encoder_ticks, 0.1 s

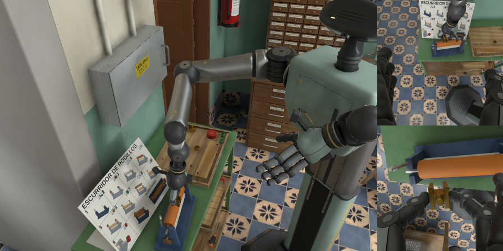R joints 84 40 -99 95 -73 -11 -81, 564 -212 226, 12 1 -99, -70 -70 -10, 22, tips 0 -22 145, 23 79 145, 0 18 146, -23 78 145. L joints 103 62 -54 142 -71 17 -142, 415 89 621, 40 -61 -68, -85 -53 -2, 126, tips 0 76 145, 23 -74 147, 0 -74 147, -23 -74 147. Torso joints 940. Base. Camera 890 467 1195, -39 -67 -63, -85 53 -3
3002,2499,922,3125,1220,1919,1130,22,0,-22,145,23,79,145,0,18,146,-23,78,145,3221,2752,1436,3664,1242,2242,430,126,0,76,145,23,-74,147,0,-74,147,-23,-74,147,940,0,0,2048

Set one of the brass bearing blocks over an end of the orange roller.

3016,2338,848,2956,1216,1930,1142,8,0,-10,140,23,80,144,0,-1,139,-23,78,145,3220,2754,1437,3667,1244,2242,431,126,0,76,145,23,-74,147,0,-74,147,-23,-74,147,941,0,0,2048
